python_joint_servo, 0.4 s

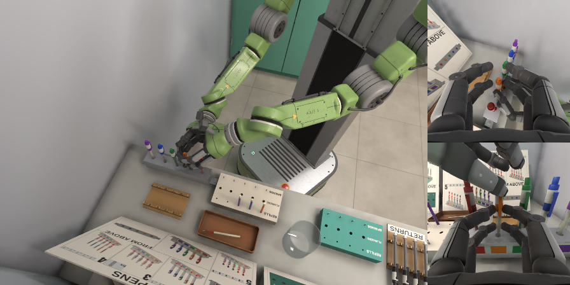R joints -9 -14 34 44 142 -42 -37, 591 -5 85, 82 57 -1, 57 -82 0, 7, tips 18 -11 146, 18 12 146, -18 10 146, -18 -12 146. L joints -13 -21 46 75 40 -56 75, 599 -4 156, 69 -48 -53, -57 -82 0, 20, tips 18 18 146, 18 -18 146, -18 -18 146, -18 18 147. Torso joints 756. Base. Camera 745 354 833, -29 -42 -86, -80 59 -2
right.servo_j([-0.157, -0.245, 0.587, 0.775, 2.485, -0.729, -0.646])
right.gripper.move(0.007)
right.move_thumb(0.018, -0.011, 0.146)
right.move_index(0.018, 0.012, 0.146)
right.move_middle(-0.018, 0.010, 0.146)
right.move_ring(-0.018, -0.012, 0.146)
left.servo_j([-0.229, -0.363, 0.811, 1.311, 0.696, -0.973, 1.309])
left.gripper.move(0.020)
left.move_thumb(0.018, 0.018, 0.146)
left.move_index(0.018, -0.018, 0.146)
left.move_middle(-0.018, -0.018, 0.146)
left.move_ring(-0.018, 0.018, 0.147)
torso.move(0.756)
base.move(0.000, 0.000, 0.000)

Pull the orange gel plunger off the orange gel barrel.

right.servo_j([-0.157, -0.246, 0.588, 0.775, 2.484, -0.728, -0.644])
right.gripper.move(0.000)
right.move_thumb(0.018, 0.005, 0.139)
right.move_index(0.018, -0.009, 0.135)
right.move_middle(-0.018, -0.011, 0.135)
right.move_ring(-0.018, 0.010, 0.135)
left.servo_j([-0.230, -0.354, 0.808, 1.303, 0.695, -0.970, 1.308])
left.move_thumb(0.018, 0.018, 0.147)
left.move_index(0.018, -0.017, 0.146)
left.move_middle(-0.018, -0.013, 0.146)
left.move_ring(-0.018, 0.013, 0.147)
